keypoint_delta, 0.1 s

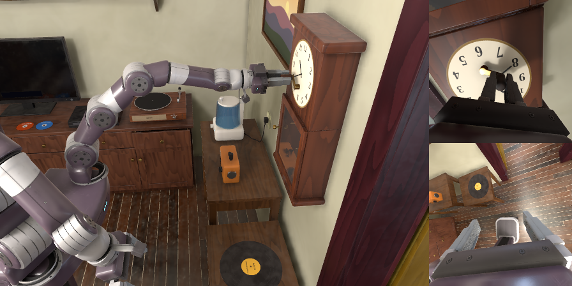R -190 706 461, 37 90 23, 6 22 -97, 94. L 241 468 1037, 100 1 9, -8 -40 91, 22. Camera 1997, 0 58 81, 100 1 0

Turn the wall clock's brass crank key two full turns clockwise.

R500501499501499500501499500 L503481480501501478497498528
